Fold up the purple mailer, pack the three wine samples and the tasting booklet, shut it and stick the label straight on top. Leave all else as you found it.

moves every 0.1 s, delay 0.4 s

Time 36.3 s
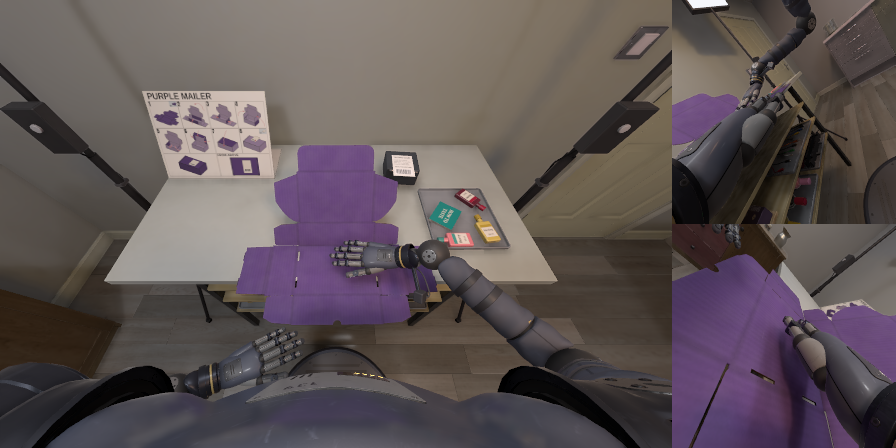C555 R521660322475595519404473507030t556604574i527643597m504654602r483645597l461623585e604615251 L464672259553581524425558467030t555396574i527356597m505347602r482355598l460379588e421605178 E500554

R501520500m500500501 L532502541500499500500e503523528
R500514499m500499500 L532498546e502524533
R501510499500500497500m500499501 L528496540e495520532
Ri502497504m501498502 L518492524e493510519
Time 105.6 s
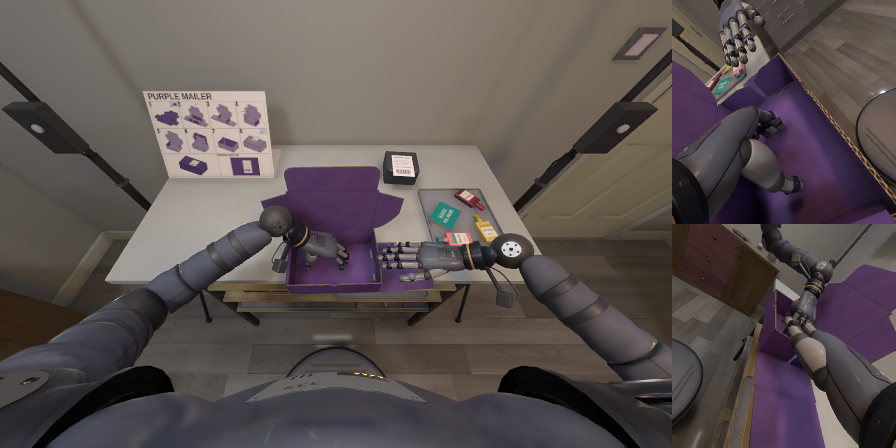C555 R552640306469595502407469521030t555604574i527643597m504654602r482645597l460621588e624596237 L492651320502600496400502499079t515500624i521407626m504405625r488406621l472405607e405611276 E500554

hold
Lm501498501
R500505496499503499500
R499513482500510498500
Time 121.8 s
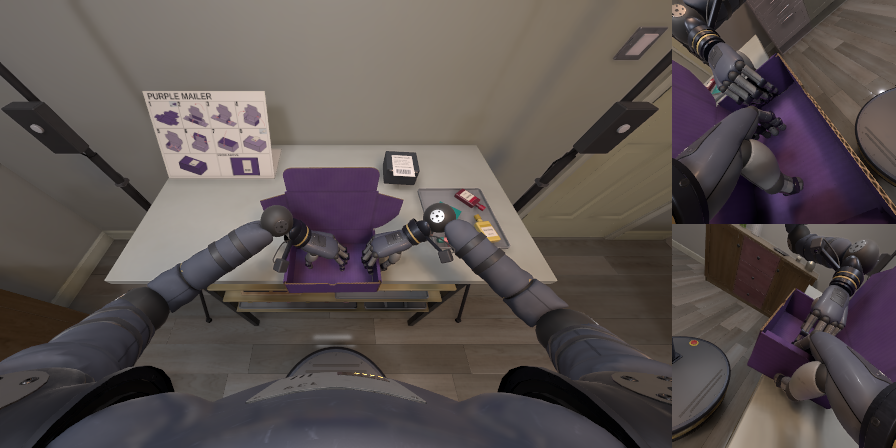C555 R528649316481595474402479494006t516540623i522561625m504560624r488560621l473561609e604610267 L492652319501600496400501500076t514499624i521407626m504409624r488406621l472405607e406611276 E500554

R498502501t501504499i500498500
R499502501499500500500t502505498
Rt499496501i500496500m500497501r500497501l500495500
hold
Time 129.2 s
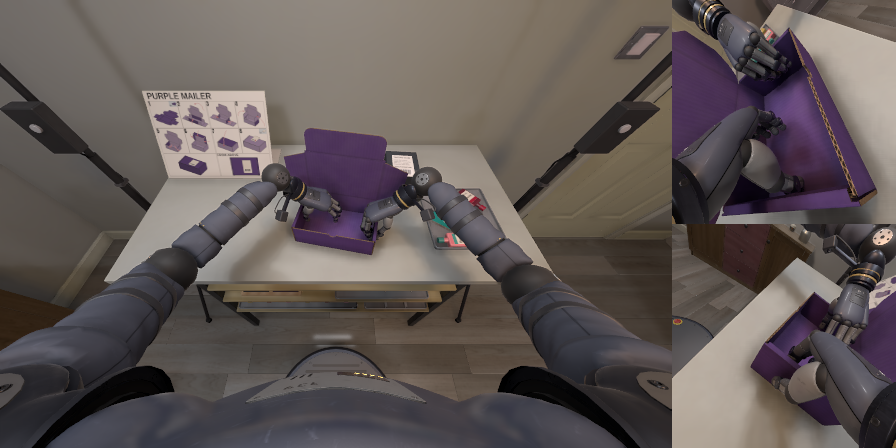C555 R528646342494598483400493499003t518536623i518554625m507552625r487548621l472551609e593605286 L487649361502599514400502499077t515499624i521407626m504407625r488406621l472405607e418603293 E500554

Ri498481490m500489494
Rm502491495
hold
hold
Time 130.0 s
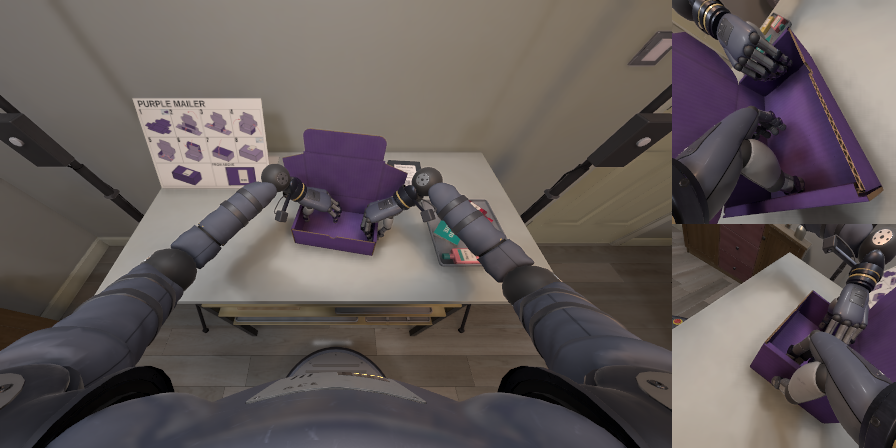C555 R528646342494598483400493499003t518536623i521555625m505552625r487549621l472551609e593605286 L487649361502599514400502499078t515500625i521407626m504407625r488406621l472405607e417603294 E500554

R500498497 Lt499500500
Lt500499500
R500501502t498518493i498490496m500495497r501498499 L500489498499500500500
Rt500501500i500499500m500499500r500499500 L500467491497500500500
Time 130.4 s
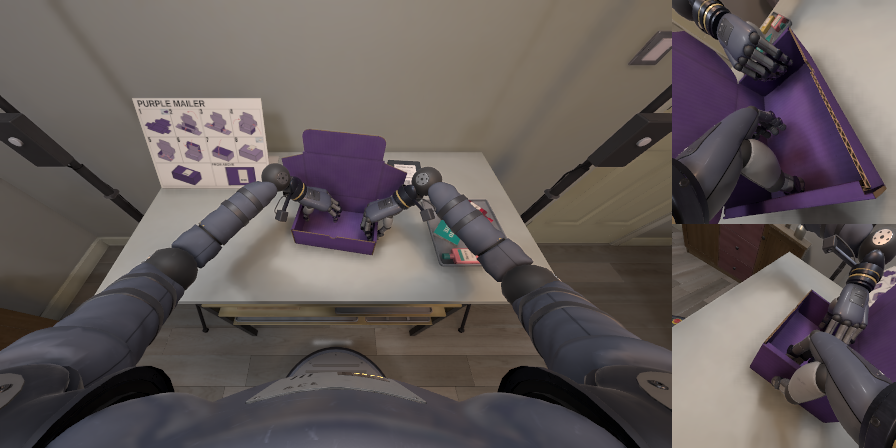C555 R528646342494598482400493499003t518535624i522554625m504552625r487549621l472551609e593605285 L487650361502599513400502499078t515500624i521407626m504407625r488406621l472405607e418603292 E500554

Rt500499500i500502500m500501500r500501500l500502500 L498451484496500500500
Rt500498500i501503500m500503500r500503500l500503500 L496449481496500500500
R500491501499500503500t500497499i501504499m500504499r500505500l500505500 L488460480495498499500
R501477506496499507500t499493500i500508500m500511500r500508499l500512500 L476475479494497497500
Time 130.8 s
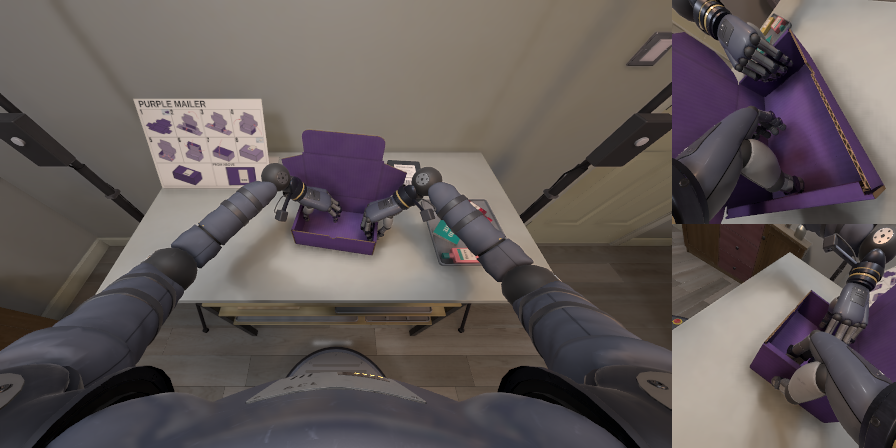C555 R528646342494598483400494499003t518535624i522555625m504552625r488549621l472551609e593605285 L487648360502599513400502499077t514500625i521407626m504407625r488406621l472405607e417603293 E500554

R502464507497500506500t498485500i500516500m500516500r500518501l500518500 L466488477493496496500
R501455500503501499500t498480501i499522501m500524501r500528501l499522501 L460494476493495496500
R504459493507503495500t498482500i499520500l500520501 L458497475493494496500
R510472489507506496500t499489500m500515500l501514500 L459497474494494495500
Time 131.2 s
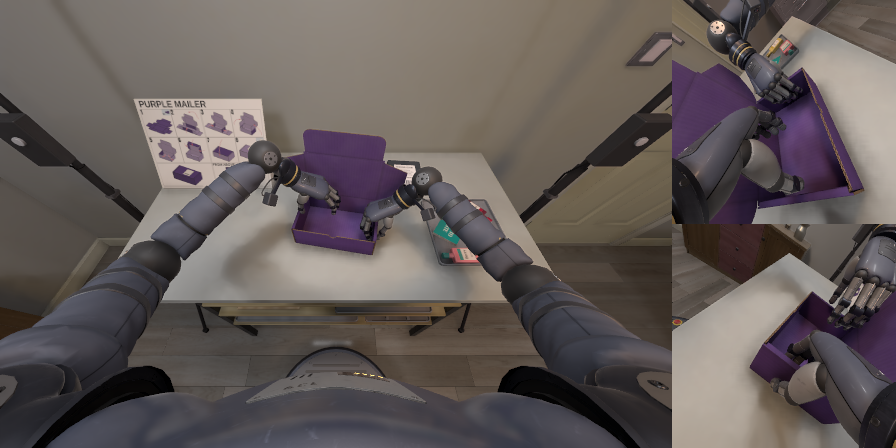C555 R528645342492598482400492499009t518532624i522558625m504555625r488552621l472554609e593605286 L485628353502600508400502498077t515499625i521407626m504407625r488406621l472405607e410598294 E500554

R515486487506509499500r500508499 L469498480495495496500
R517493487505510501500i500502500l501505499 L485499491
R514497490504507502500r500503500
R507499495502503501500
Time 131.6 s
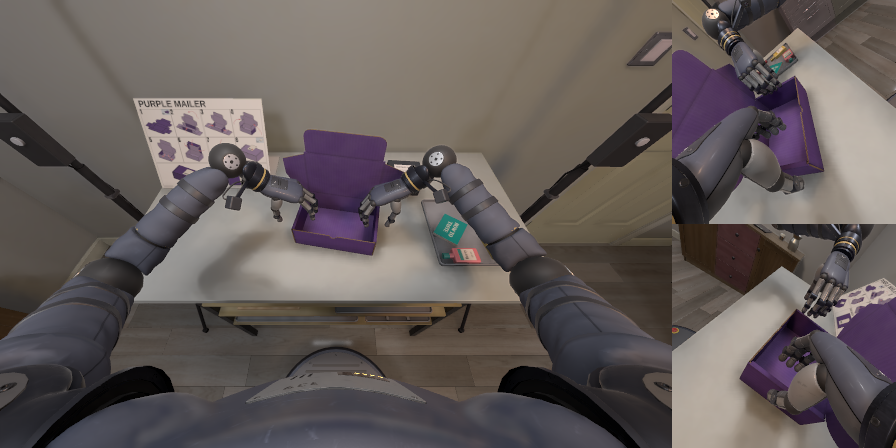C555 R529628343491598485400490500051t516513624i522580626m504578625r488578622l471578611e597600287 L469624342508600498401508490077t515499625i521407626m504407625r488406621l472405607e396597283 E500554

hold
R499500500
hold
hold
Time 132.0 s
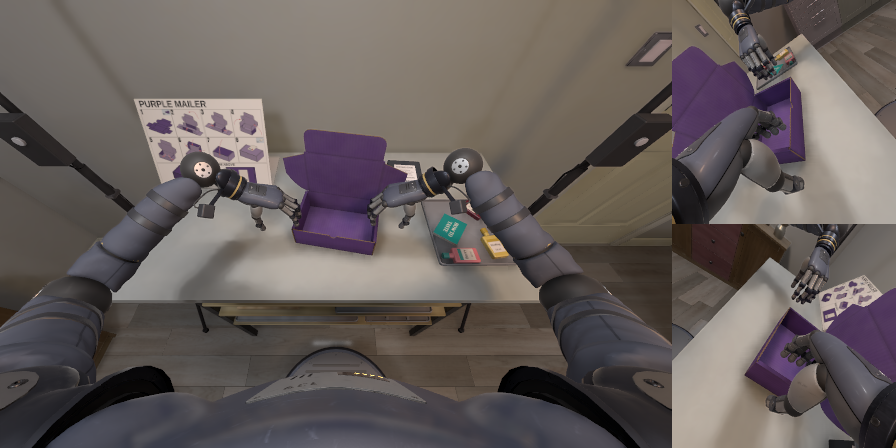C555 R535624338489599494401490512062t515508624i521585625m504586625r487586621l473587610e606600279 L461624337512599495402511485077t515499625i521407626m504407625r488406621l472405607e388596276 E500554

L503498499501501499500
L507497499501501496500
L510495499502502493500
L514492499503503490500e500502498
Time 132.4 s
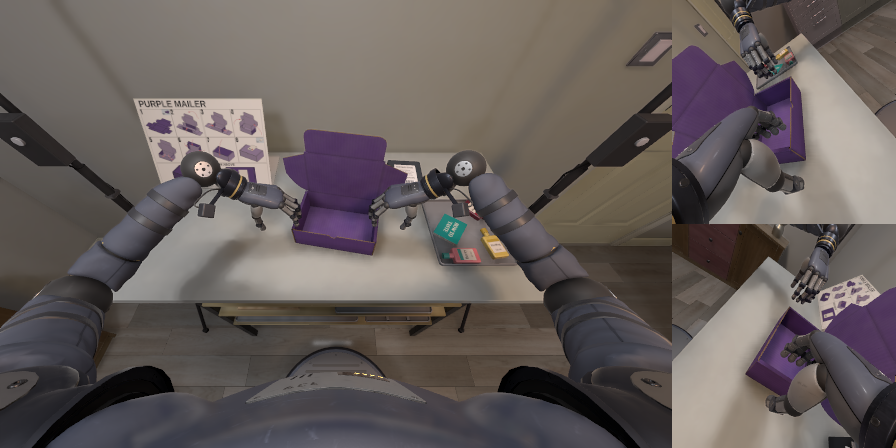C555 R536624338489599495401490513063t515508624i521585625m504586625r487586622l473588609e607600278 L461624337512599495402511485077t515499625i521407626m504407625r488406621l472405607e389596276 E500554

R500500500 L518489498504503487500e498501497
L521485498505502484500e498502495
L522482499506502482500e499503494
L523478500507501479500e499504494
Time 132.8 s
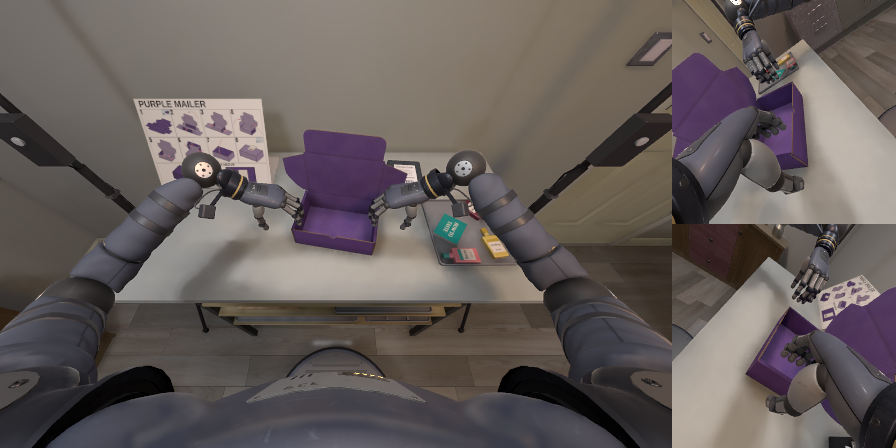C555 R535624338489599495401490513063t515508624i521585625m504586625r487586622l473588609e607600278 L463622337517598496402516487077t515499625i521407626m504407625r488406621l472405607e389597275 E500554

L523474501507499477500e499505493
L520471504507496476500e499505492
L517468507507493475500e499505492
L513467511507490475500e499505491
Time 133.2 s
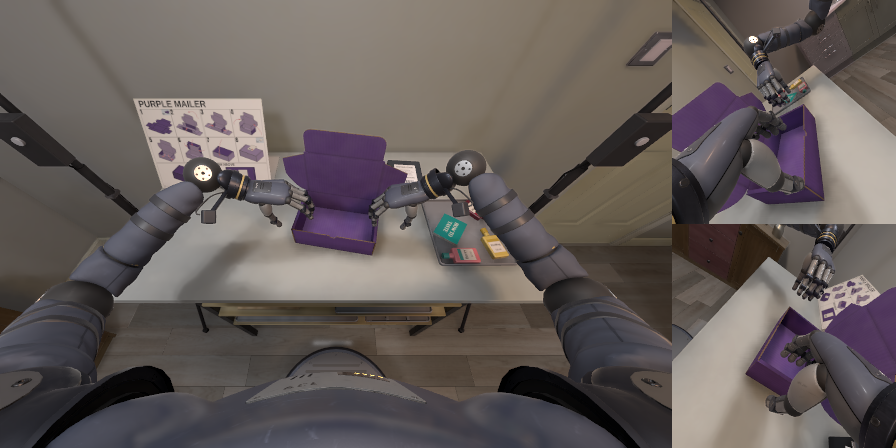C555 R535624338489599495401490513063t515508624i521585625m504586625r487586622l473588609e607600278 L473616337538592502408538493077t515499625i521407626m504407625r488406621l472405607e389598274 E500554

L507467515505487476500e499505491
L500470520503483477500e499505490
L493476524500479479500e499506489
L486484528497477482500e499506489
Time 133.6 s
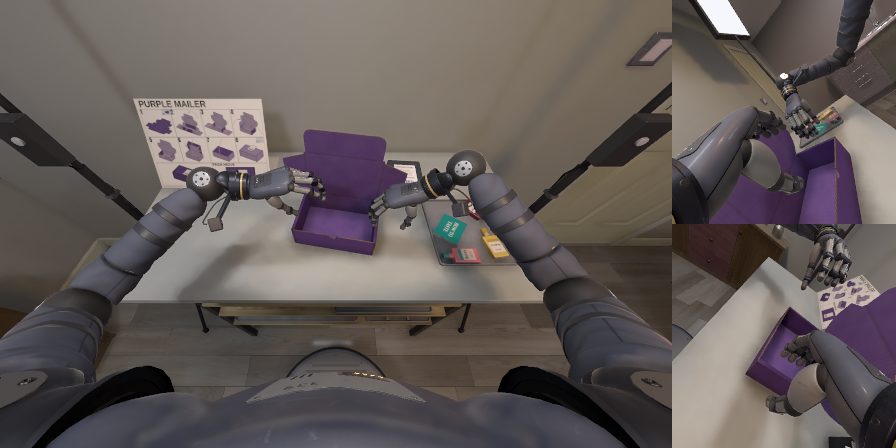C555 R535624338489599495401490513063t515508624i521585625m504586625r487586622l473588609e607600278 L483603339567573514427568495077t515499625i521407626m504407625r488406621l472405607e388600271 E500554

R500500500 L480493530495475486500e500506489
L475503532492474491500e500506489
L470513532489473496500e500505490
L466523529486474501500e499504491
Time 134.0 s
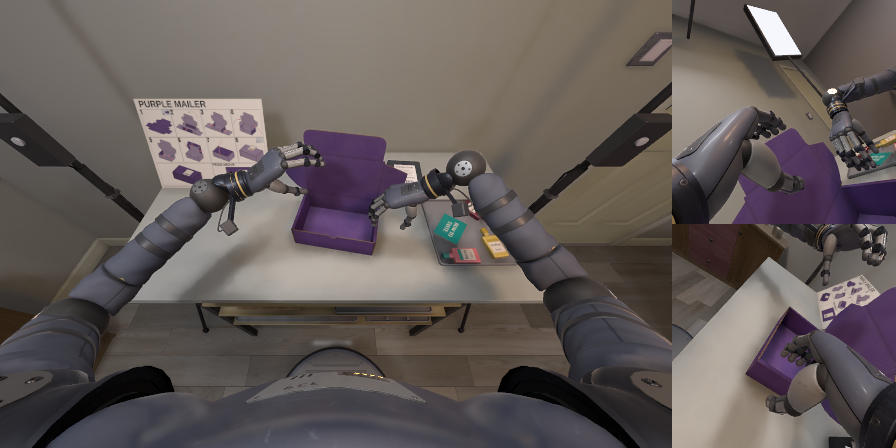C555 R535624338489599495401490513063t515508624i521585625m504586625r487586622l473588609e607600278 L484589348581546536457589484077t515499625i521407626m504407625r488406621l472405607e387602267 E500554

L464532525484477506500e499503492
L464536520483480510500e499503494
L464539513482484513500e499502495
L467539506481490515500e499501495
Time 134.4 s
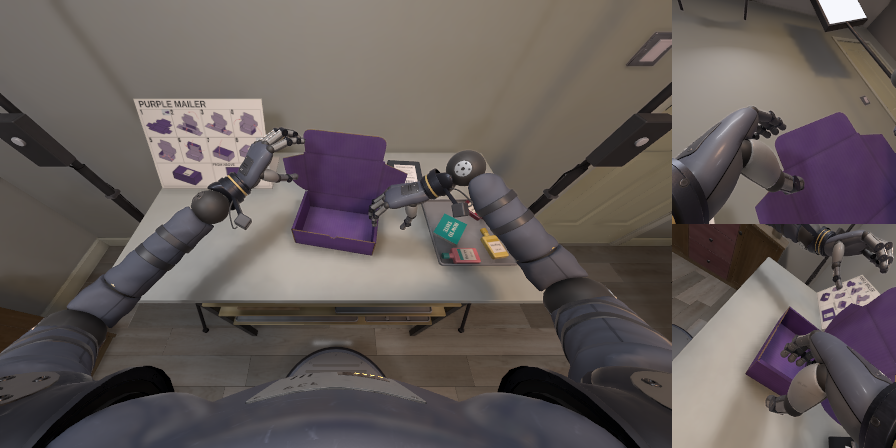C555 R535624338489599495401490513063t515508624i521585625m504586625r487586622l473588609e607600278 L473589363569541560480590462077t515499625i521407626m504407625r488406621l472405607e387604263 E500554

L470537500481495516500e500500497
L475534493482500516500e500500498
L479529488483505515500e499500498
L484524485485509513500e499500499
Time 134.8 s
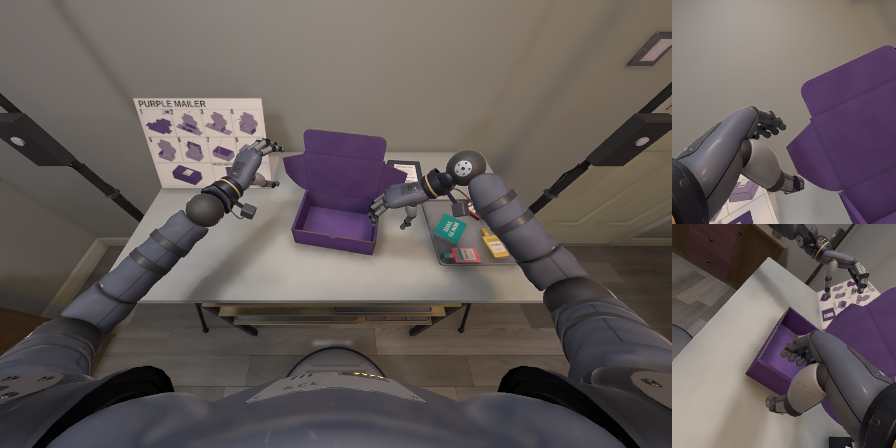C555 R535624338489599494401490513063t515508624i521585625m504586625r487586622l473588609e607600278 L456605371543564564485575435077t515499625i521407626m504407625r488406621l472405607e386604260 E500554

L489519482487513511500e499499500
L493514479488516509500e499499500
L495509478490517507500e499499500
L498505478493518505500e499499499
